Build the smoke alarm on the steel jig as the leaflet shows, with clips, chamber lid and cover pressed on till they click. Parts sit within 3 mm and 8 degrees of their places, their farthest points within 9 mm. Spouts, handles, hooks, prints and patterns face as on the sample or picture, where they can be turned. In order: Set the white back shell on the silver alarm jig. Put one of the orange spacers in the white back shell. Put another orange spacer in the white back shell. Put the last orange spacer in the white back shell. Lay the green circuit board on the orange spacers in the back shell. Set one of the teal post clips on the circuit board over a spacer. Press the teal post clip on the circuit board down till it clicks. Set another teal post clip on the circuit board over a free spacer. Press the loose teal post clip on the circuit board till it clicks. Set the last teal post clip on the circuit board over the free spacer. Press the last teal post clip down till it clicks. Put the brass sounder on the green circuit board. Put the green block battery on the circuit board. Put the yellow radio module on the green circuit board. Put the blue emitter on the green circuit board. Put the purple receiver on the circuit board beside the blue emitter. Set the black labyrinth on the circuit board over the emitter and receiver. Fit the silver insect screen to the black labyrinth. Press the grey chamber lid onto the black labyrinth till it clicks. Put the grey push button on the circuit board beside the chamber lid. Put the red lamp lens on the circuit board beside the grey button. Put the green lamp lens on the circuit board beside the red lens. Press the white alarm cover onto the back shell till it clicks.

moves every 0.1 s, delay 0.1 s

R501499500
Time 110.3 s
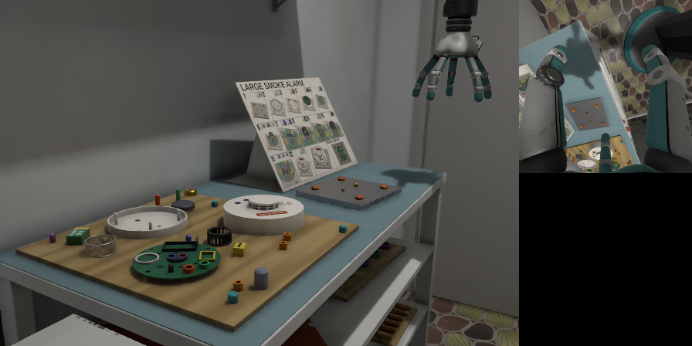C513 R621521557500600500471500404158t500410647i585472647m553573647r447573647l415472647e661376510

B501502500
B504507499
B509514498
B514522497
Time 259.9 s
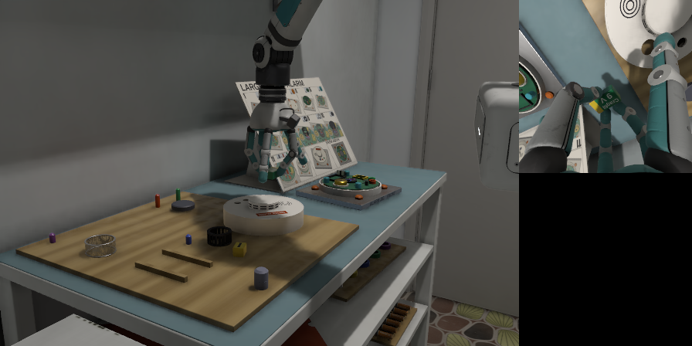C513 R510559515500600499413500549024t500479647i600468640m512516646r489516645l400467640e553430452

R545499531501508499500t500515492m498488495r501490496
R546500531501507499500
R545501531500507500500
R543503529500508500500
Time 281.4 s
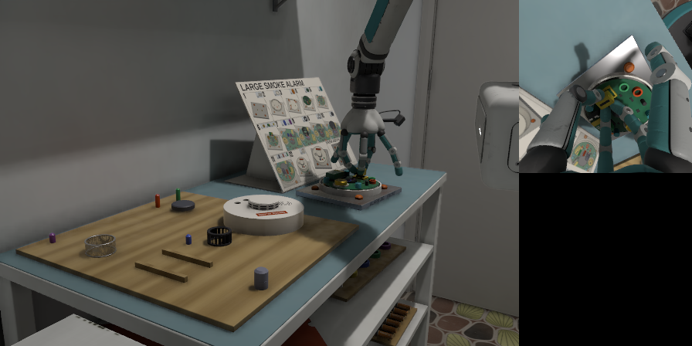C513 R563566544500600500433500426016t500484646i589471645m509513646r491513646l402468641e579437467

hold
Rm497489494
R500498498
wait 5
R501499498
hold
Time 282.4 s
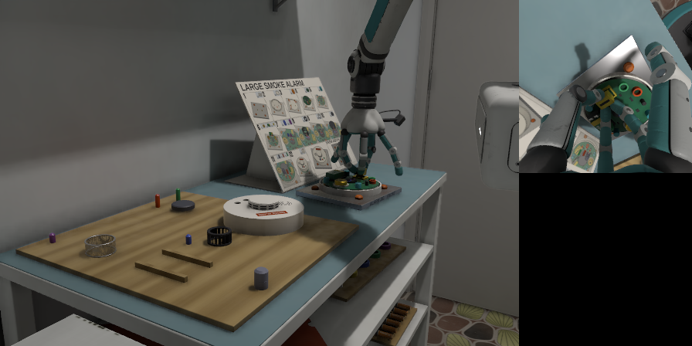C513 R563566544500600500433500426016t500484646i589471645m509513646r491513646l402468641e579437467

hold
hold
R500500498
R501501498499501500500
R501502498499502500500
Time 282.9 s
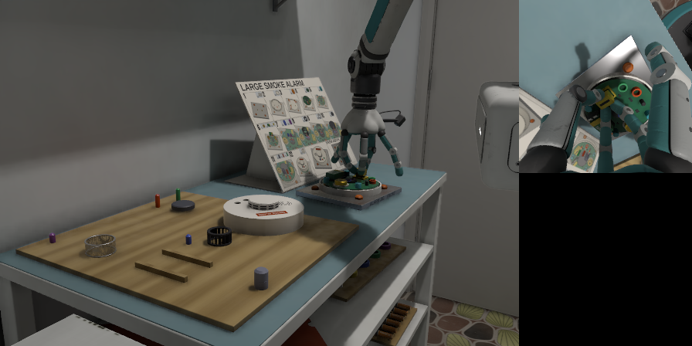C513 R563566543500600500433500426016t500484646i589471645m509513646r491513646l402468641e579437467

R501502499500501500500
R500503498
R500503498t500514492m497490495r503490495
R500504498
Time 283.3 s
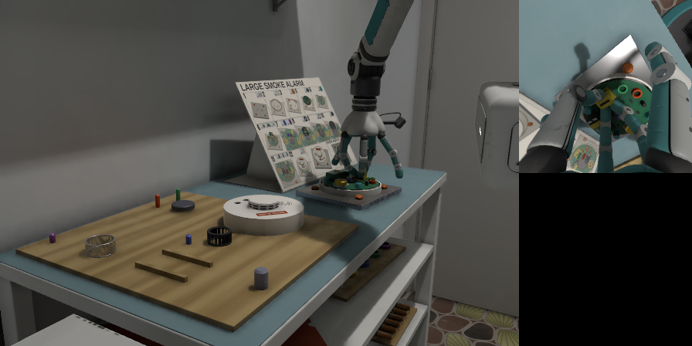C513 R563567543500600499432500426016t500484646i589471645m509512646r491513646l402468641e579438467

R500504498
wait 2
R501501498t500510494m498493496r502492496
R501500498t500504498m499497499r501497499l499500500
Rt500499500m501500500r500501500
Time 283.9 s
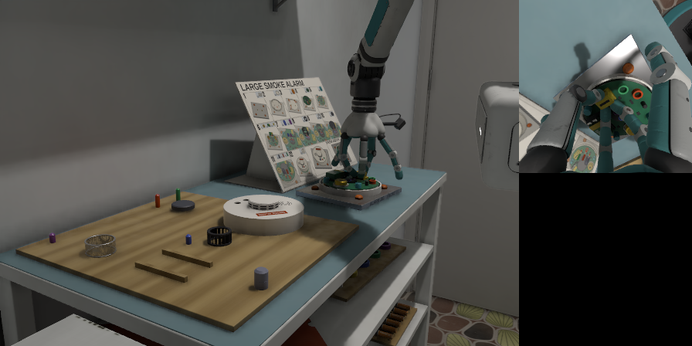C513 R563568543500600500432500426016t500484646i589471645m509513646r491513646l402468641e579438468

Rm501501500
Rt500499500r499501500
R501499499m501501500r499501500l501500501
R501494499t500498499i502500499m502502500r498503500l500500501
R499487497t500501499i523493485m501501500r499500500l487495489
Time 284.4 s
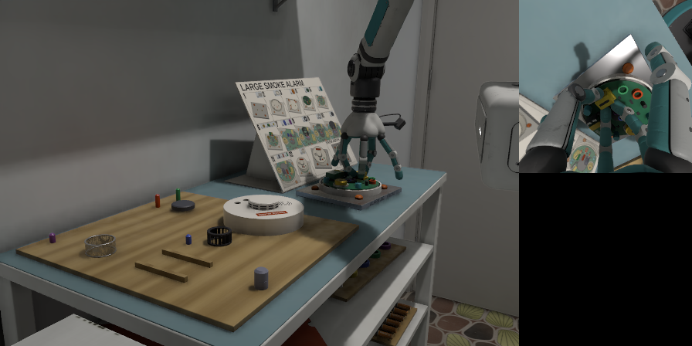C513 R563568543500600499432499426019t500482647i589471645m510514646r490514646l402468641e579438468

R491480489t500506498i521493487m498497499r502497499
R482478480t500510496i512496493m495493497r505493497l491497493
R472483470t500499501i508497493m501501501r499501501l491497492
R465491463t500498501i504499496m501501501r499501501
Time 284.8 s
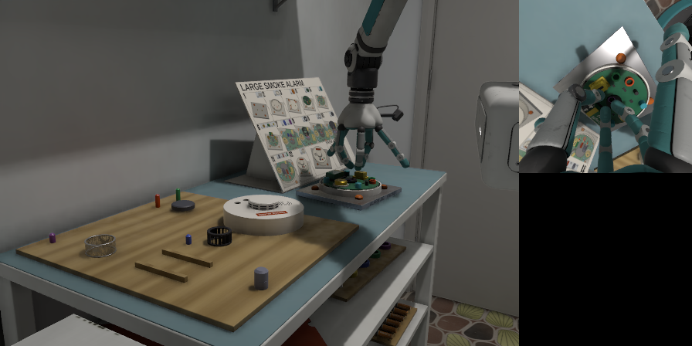C513 R560561539500600500432500426014t500486644i609465633m509513645r491513645l394465635e577432463

R461496460t500494503m502503502r498503502l496499497
R461498459l496499497
R462498459
R462498459
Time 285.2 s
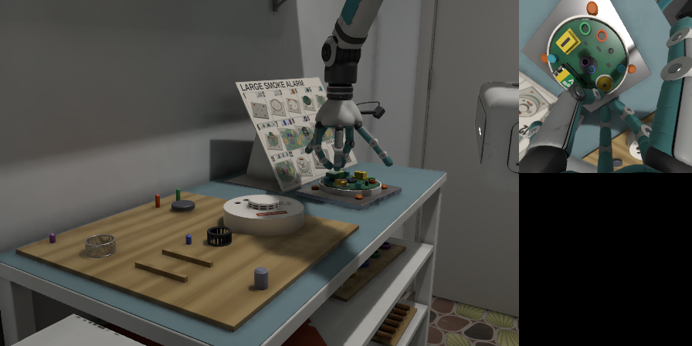C513 R544559522500600500432500427019t500483646i612464629m510514646r490514646l389464631e569424455

R462499459500501500500
R462499460
R461499460
R462499459
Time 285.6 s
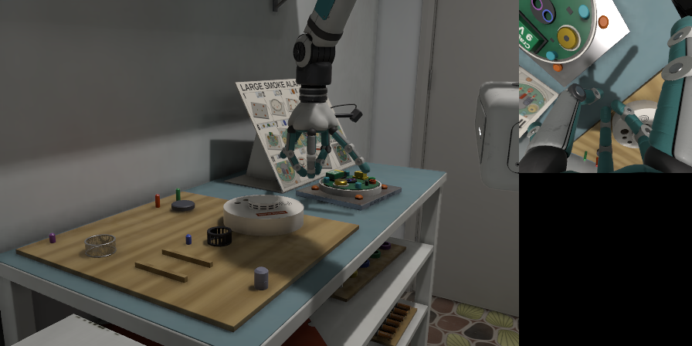C513 R527559505501600500431501427019t500482646i613464629m510514646r490514646l388463630e561420447

R462499459
R462499460
R462499460
R462499460
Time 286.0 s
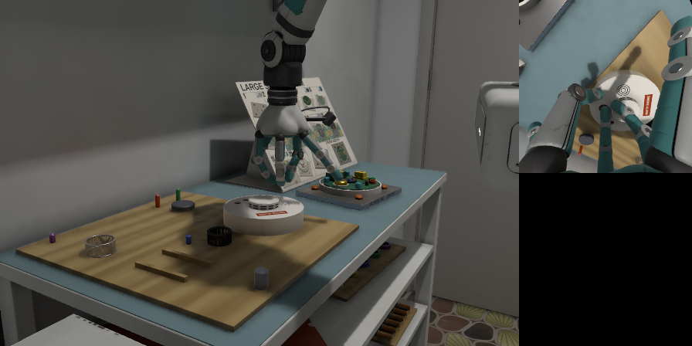C513 R510559488501600500432501427019t500482647i613464629m510514646r490514646l388463630e553418438

R462499460
R462500460
R461500461
R462500461
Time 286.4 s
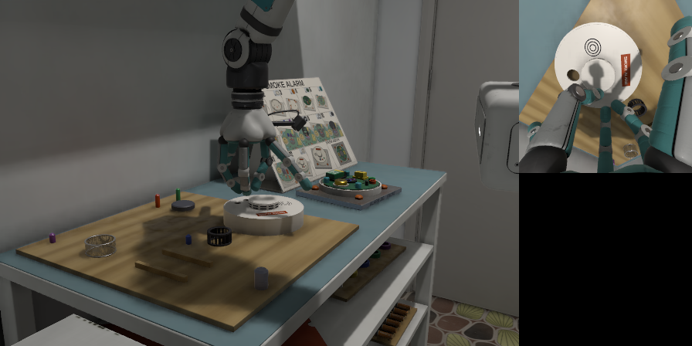C513 R493559470501600500432501427019t500482647i613464629m510514646r490514646l388463630e544418430

R463503461
R464506463
R471511469499501501500
R479515477
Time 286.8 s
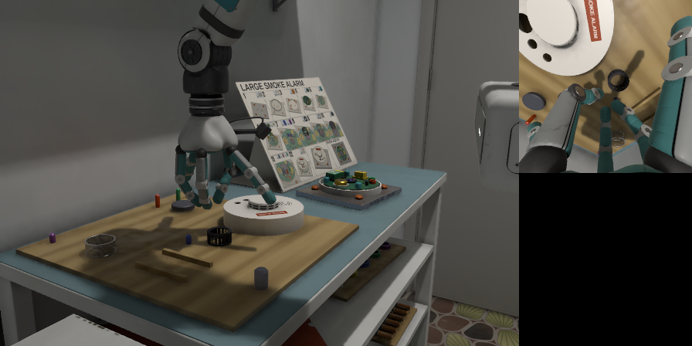C513 R477560453501600500432501427019t500482647i613464629m510514646r490514646l388463630e536421422

R489514488
R496511495
R499505499
hold
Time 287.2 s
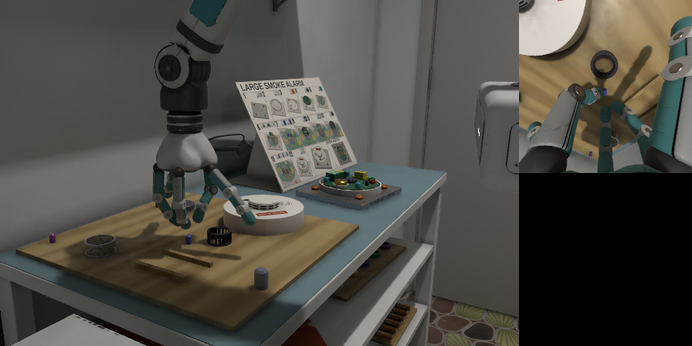C513 R470566447500600500431500428019t500482647i613464629m510514646r490514646l388463630e530426420

hold
hold
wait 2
R502500502
hold
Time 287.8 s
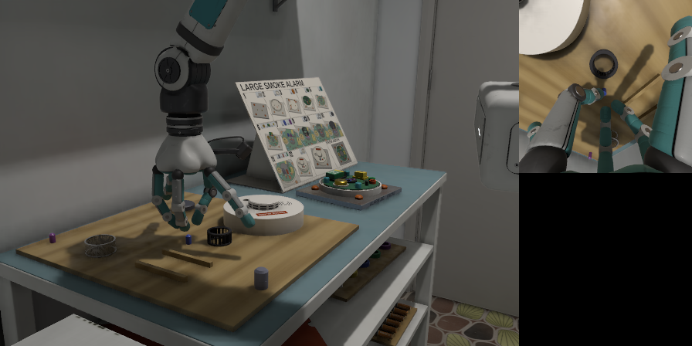C513 R470567447500600499431500428019t500482647i613464629m510514646r490514646l388463630e530426420

hold
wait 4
R501502501
R500506501
R500510501
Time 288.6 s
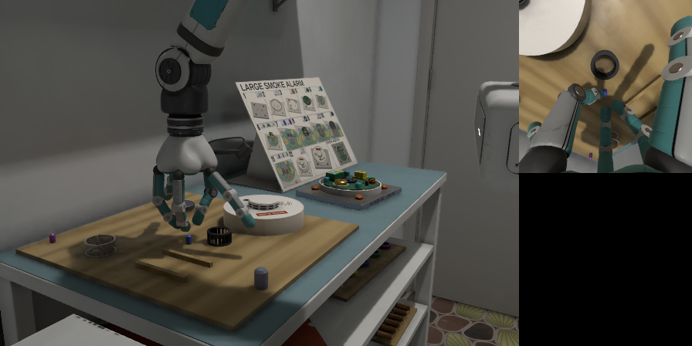C513 R470567447500600500431500428019t500482647i613464629m510514646r490514646l388463630e530426420

R501511500
R501509500
R501506500
R501503501
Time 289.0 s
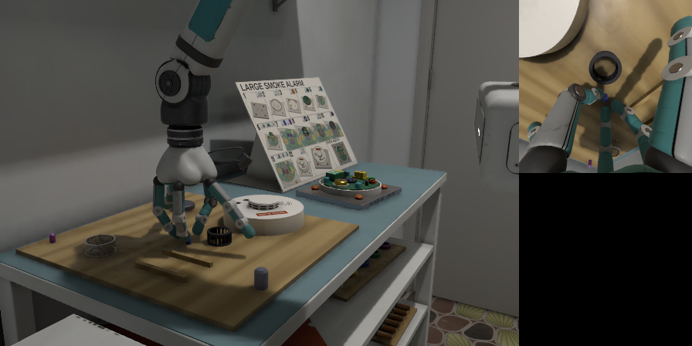C513 R470572447500600499431500428019t500482647i613464629m510514646r490514646l388463630e528429421

hold
R501499500
Rt500502500m499499500r500499500
Rt500505500m497497500r502497500
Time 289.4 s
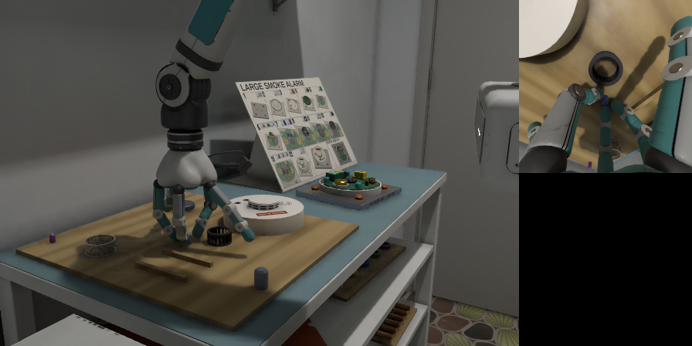C513 R470573447500600499431500428019t500482647i613464629m510514646r490514646l388463630e527430421

hold
Rt500505500m497496500r503497500
Rt500505500m498496500r503496500
Rt500505500m498496500
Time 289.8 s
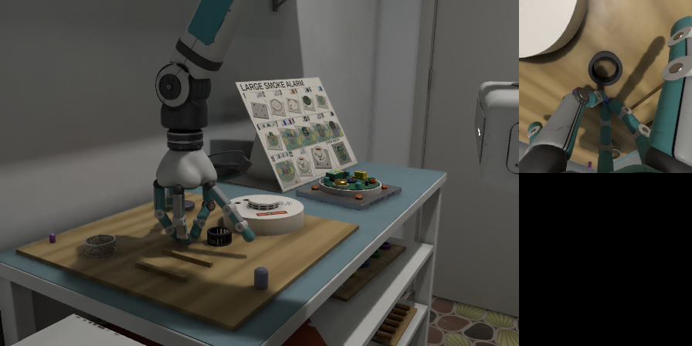C513 R470573447500600499431500428010t500488647i613464629m507511647r492511646l388463630e527430421

Rm497496500r503496500
Rt500502499m499498499r501499499l500500499
Rt500505496i498501502m497496497r503496497l501500501
Rt500509494i495501504m495494495r504494495l504501503
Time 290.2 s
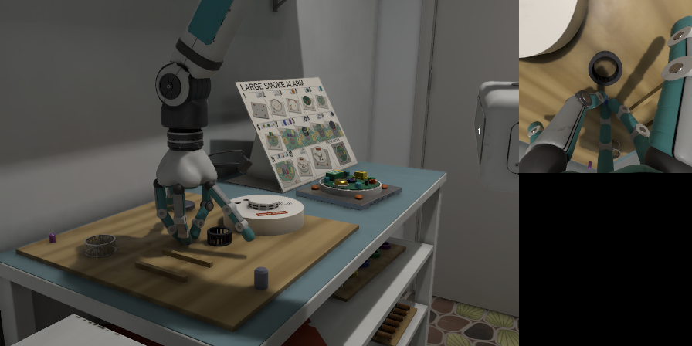C513 R470573447500600499431500428007t500489648i613464629m507509648r493510647l389464631e527430421

R501499501t500510494i494502505r505494495l506502505
R501493501t500509495i494502505m495494495l507502506
R502486501i494502505l506502505
R508476506i494502505l506502505
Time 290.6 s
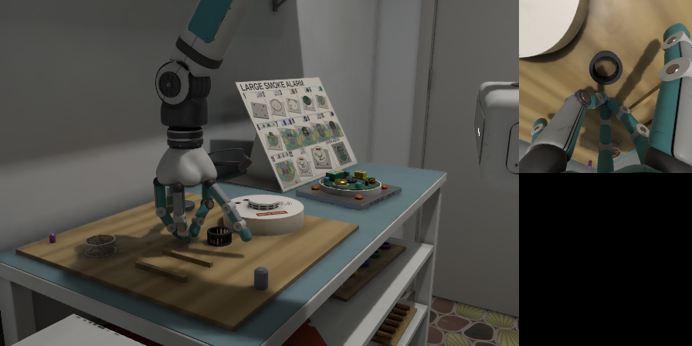C513 R470571447500600499431500428006t500490646i607466634m506509647r493509646l395466636e528429421

R516470514i494502504
R526473526i494502504
R534482535i493502504
R539490539i493502504m496493496
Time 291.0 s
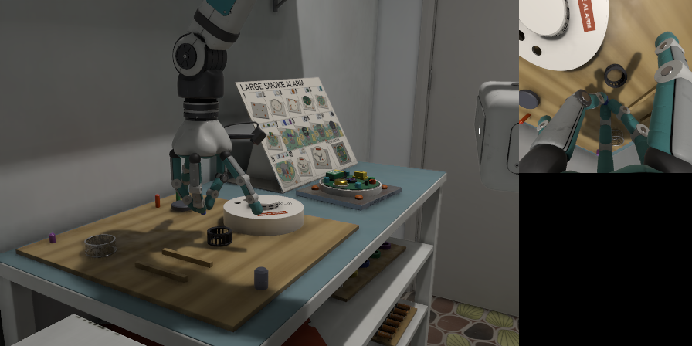C513 R478561455500600500431499428006t500490646i600468639m506509646r493509646l400467640e535422422

R540495539i493502504
R541499539i494502503
R540499540i495502503
R540499539
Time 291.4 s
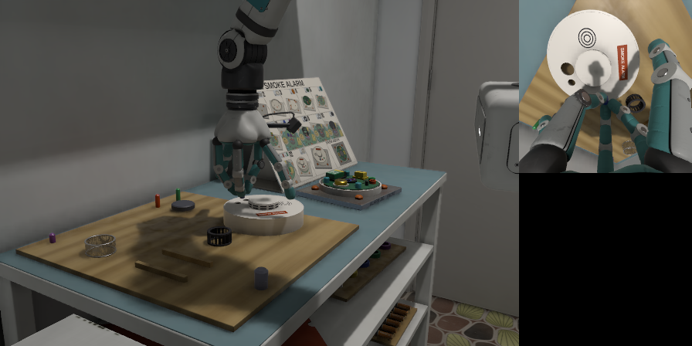C513 R495559472500600499431499428006t500490646i592470643m507509646r493509646l400467640e544418430

R540499539
R540500539
R540500539
R540499539
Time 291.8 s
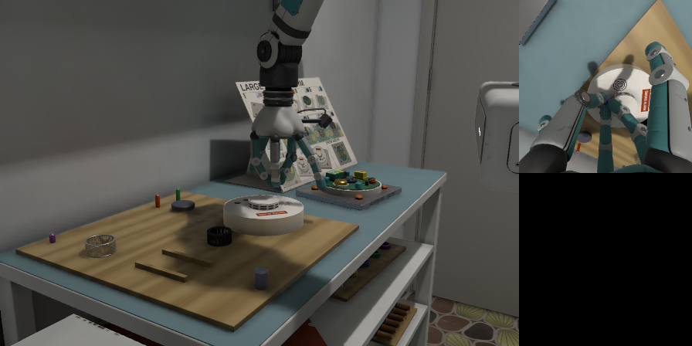C513 R512559490500600499431499428006t500490646i590471645m507509646r493509646l400467640e553418439

R540499539
R540499539
R540499538
R539499538
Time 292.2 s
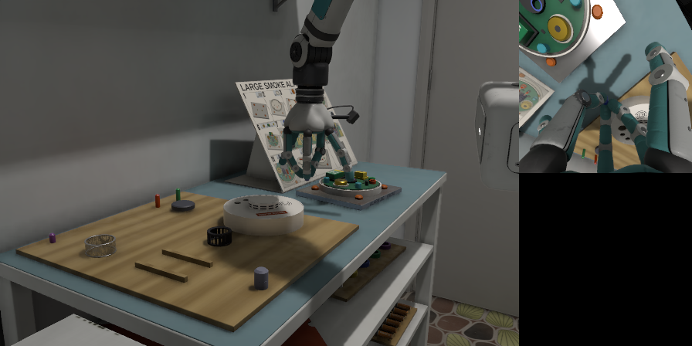C513 R529559507500600499431499428006t500490646i590471645m507509646r493509646l400467640e561420447

R539500539
R539502538
R538504536
R532507530
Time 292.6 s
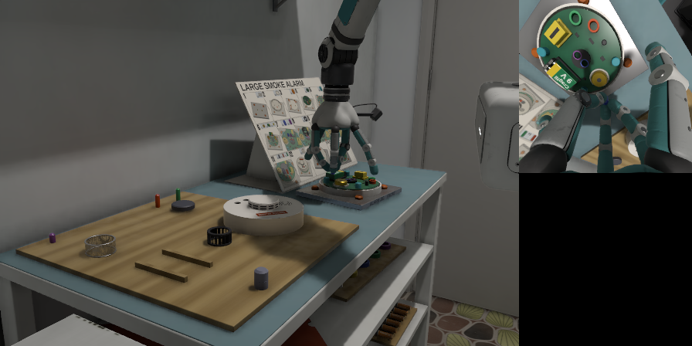C513 R545560524500600499431499428006t500490646i590471645m507509646r493509646l400467640e569425455

R525509524
R515510514
R507509506
R502505501
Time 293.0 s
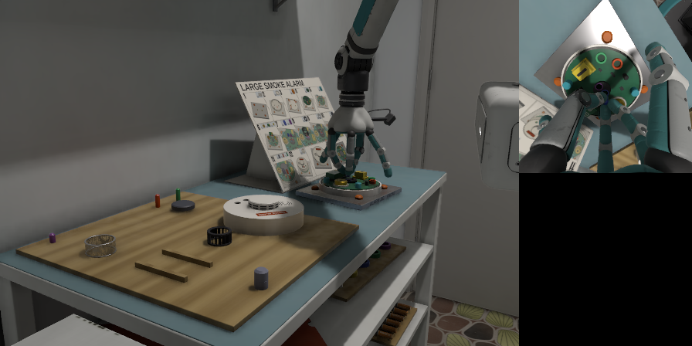C513 R554564533500600499431499428006t500490646i590471645m507509646r493509646l400467640e574431462

R501500499501500500500
hold
Ri499500500m495493495r504495497
hold
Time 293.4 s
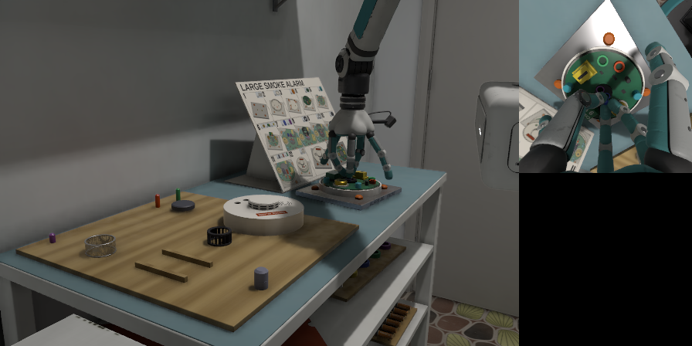C513 R555565533500600500431500428006t500490646i590471645m507509646r493509646l400467640e574432463

hold
R500499498
R499498497
hold
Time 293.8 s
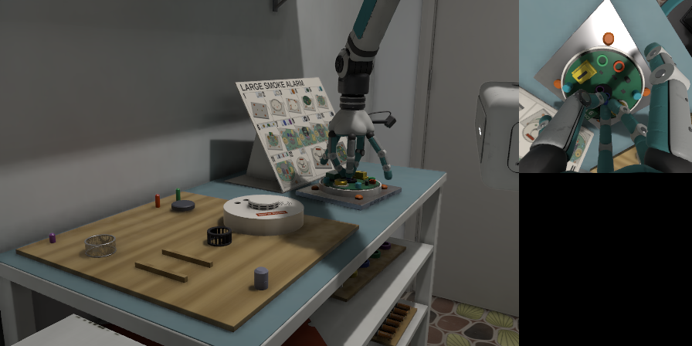C513 R554565533500600500431500428006t500490646i589471645m506509646r493509646l400467640e574432463

hold
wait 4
R502499499
R503500499
hold
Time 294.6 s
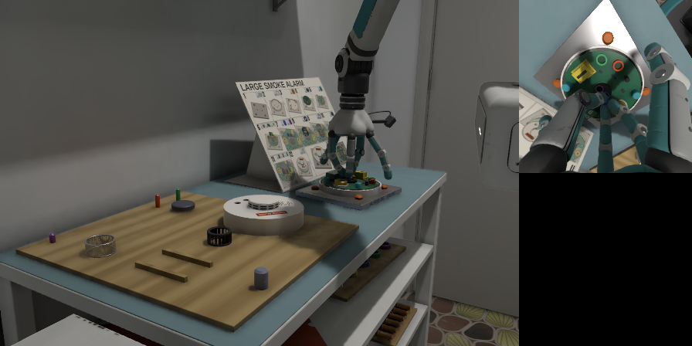C513 R555565533500600500431500428006t500490646i589471645m506509646r493509646l400467640e574432462

R501500499
R500501499
R501503499
R501504498
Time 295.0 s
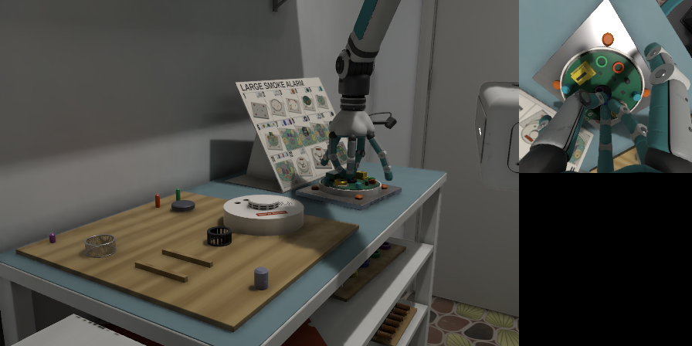C513 R555566533500600500431500428006t500490646i589471645m506509646r493509646l400467640e574432463

R501503498
R500505498
R500506498
R501506498
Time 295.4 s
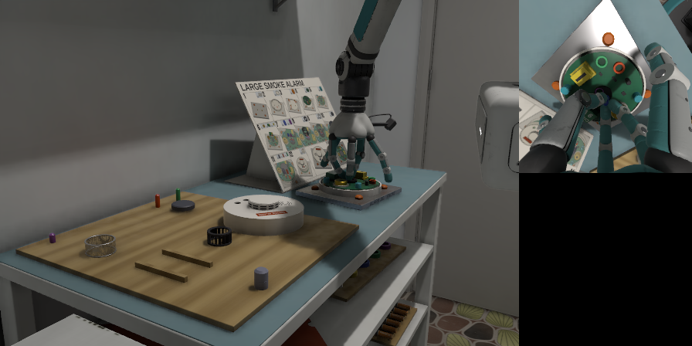C513 R555567533500600500431500428006t500491646i589471645m506509646r493510646l400467640e574433463

Rt500507497r504493496
R501505498
hold
hold
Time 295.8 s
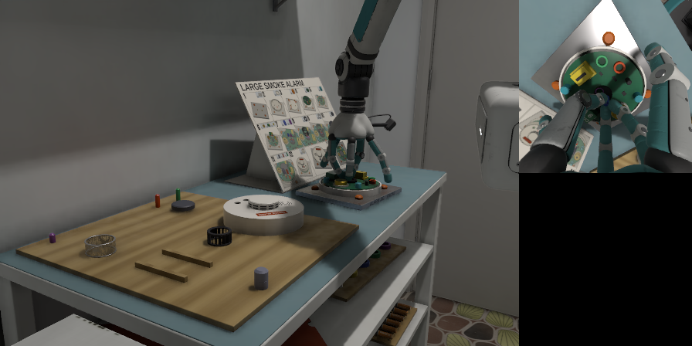C513 R555567533500600500431500428006t500491646i589471645m506510646r493510646l400467640e574433463

R501504498
R501506498
hold
hold
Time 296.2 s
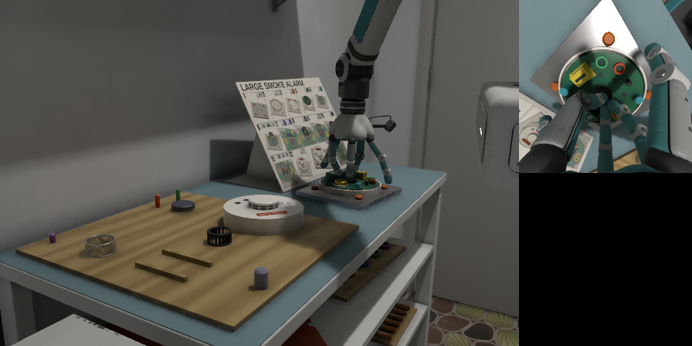C513 R555568533500600500431500428006t500491646i589471645m506510646r493510646l400467640e574433463

R501503498t500503498m498496498r503497498
R501500498t500499500m500499500r500499500
R501499498m500501500r500501500
Rm500501500r499501500
Rt500500499m501501500
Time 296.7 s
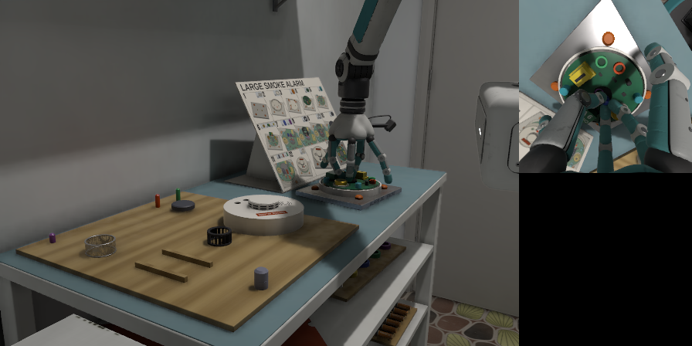C513 R555568533500600500431500428008t500490647i589471645m507510647r492510647l400467640e574433463

R501498498t500499500r499501500
R501493498t500496499m503503499r498503499
R499487498t500498500m501501500r499501500
R490481492501502500500t500495500i504499498m503504500r498503500l498499498
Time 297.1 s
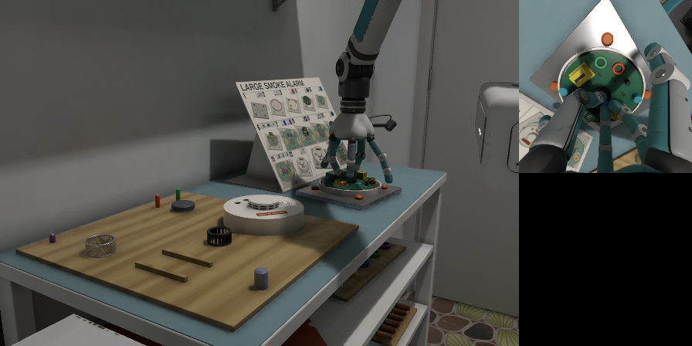C513 R555567533500600500431500428011t500488646i589471645m508512646r491512647l400467640e574432463

R479478484501505500500i512496493m502502500l494498495
R468483475501508501500t500496500i513496492m501501500r499501500l495498496
R459490470500511502500i516495490l488496490
R455496468500513502500i511496492l489497491
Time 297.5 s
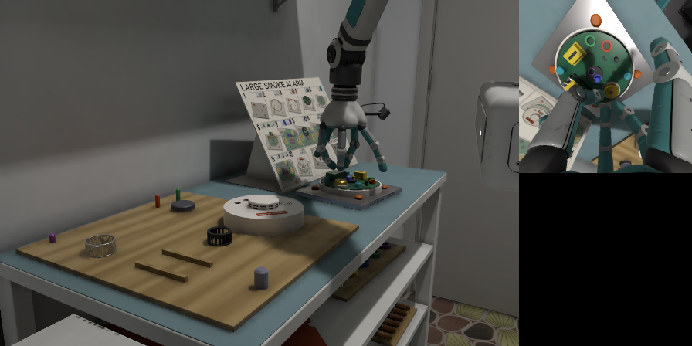C513 R547559527499600501426500433018t500484646i597469640m510514646r489514647l399467639e571426457

R455498467500513501500i508497494
R456499467500513502500t500500501i506498495l493498494
R456499467501513502500l496499496
R456499468501512502500i503499497l497499497
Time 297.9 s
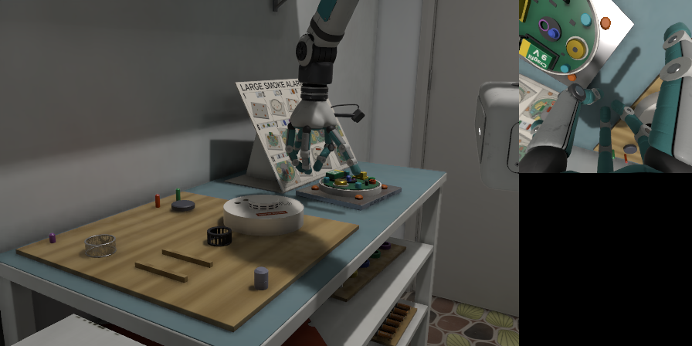C513 R527558513498600502414499448019t500482646i609465632m510514646r489514647l390464632e562422450

R455499468500512502500i503499498
R455499468500513502500
R455499468500513503500
R455499469500513503500
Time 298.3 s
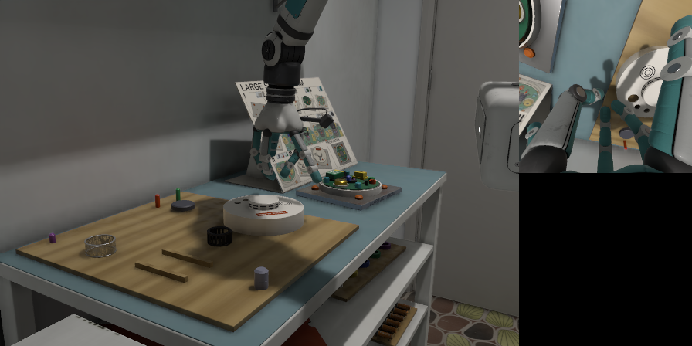C513 R507558499496600503406497465019t500483647i613463629m510514646r489514647l387464629e553421443

R455499469500513502500
R454499469499512502500
R454499470499512503500
R455499471500513503500
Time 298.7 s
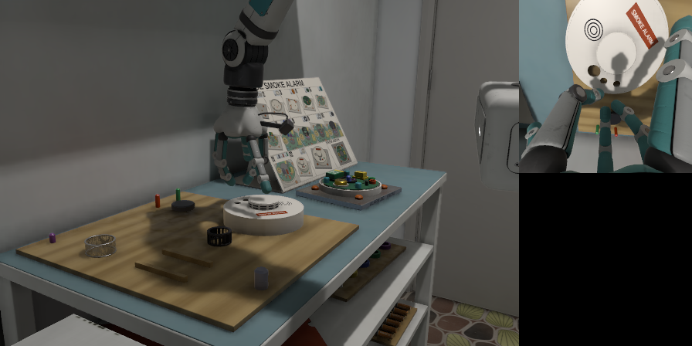C513 R487558486494600505401495484019t500483647i613463629m510514646r489514647l387463629e544422436

R454499471500513503500
R454499471499513503500
R453499472499513503500
R453499473500512503500
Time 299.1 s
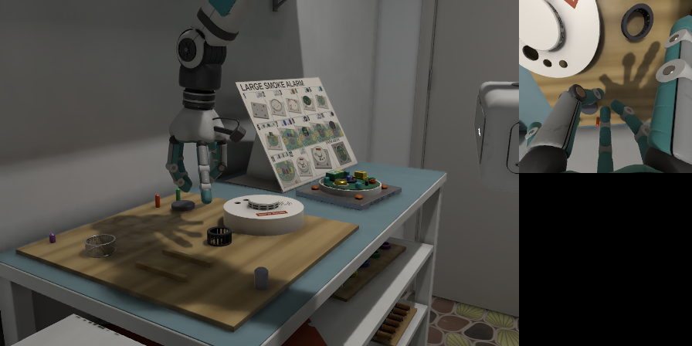C513 R467558473491599506400491503019t500483647i613463629m510514646r489514647l387463629e535426429

R452499474500512503500
R452499476499513503500
R451500477499513503500
R451500479499512503500
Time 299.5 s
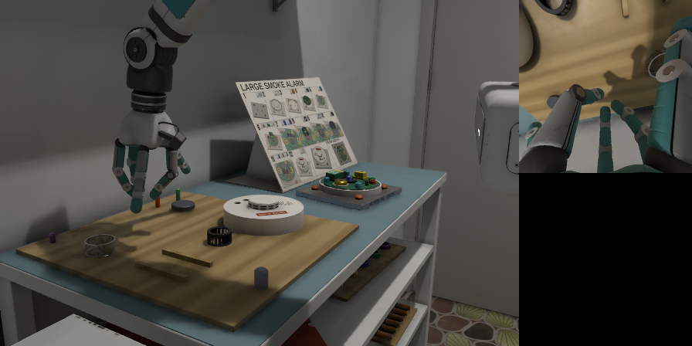C513 R446558462489599507403488522019t500483647i613463629m510514646r489514647l387463629e526433423

R450500479499512503500
R451503480499512503500
R454508481499512503500
R463514485499510503500
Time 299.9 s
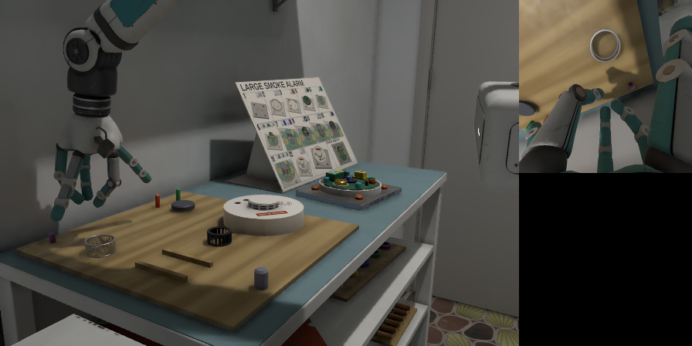C513 R424559452487599508410485540019t500483647i613463629m510514646r489514647l387463629e516447418

R474517490499508503500
R486515495500505502500
R495511498
R500505500500501501500
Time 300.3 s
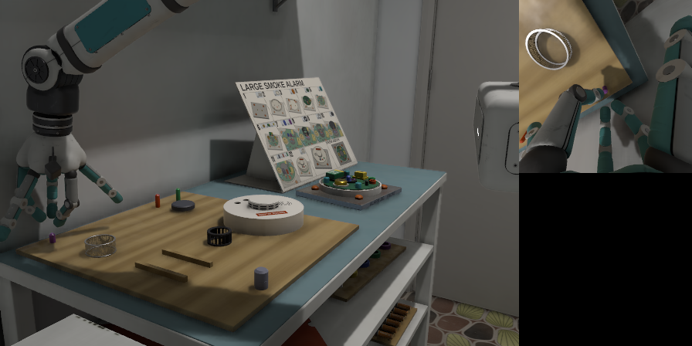C513 R411566447486599509416483551019t500483647i613463629m510514646r489514647l387463629e510463416

hold
hold
hold
hold
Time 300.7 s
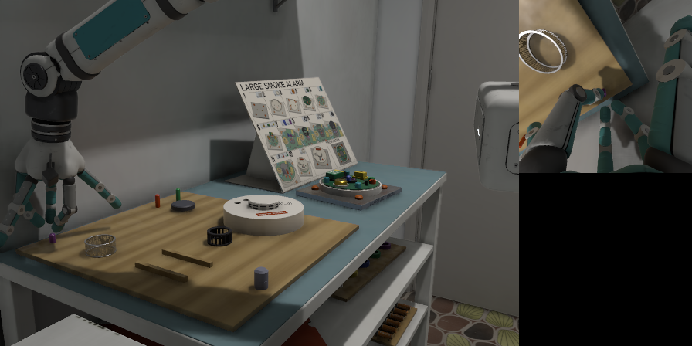C513 R411568447485599509416483552019t500483647i613463629m510514646r489514647l387463629e510465415

hold
R502499502
hold
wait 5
R501502502
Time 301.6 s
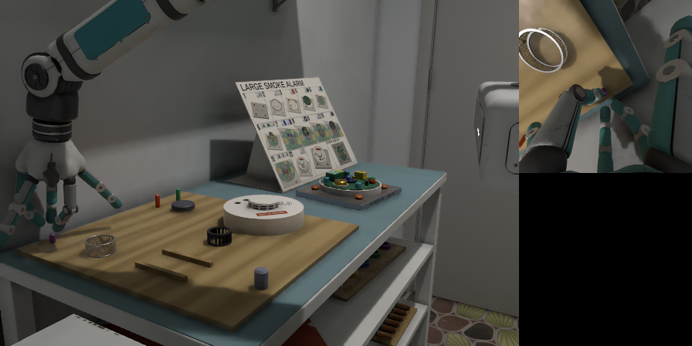C513 R411568448485598509416483552019t500483647i613463629m510514646r489514647l387463629e510465416

R501506502
R501509501
R501510501
R502509501
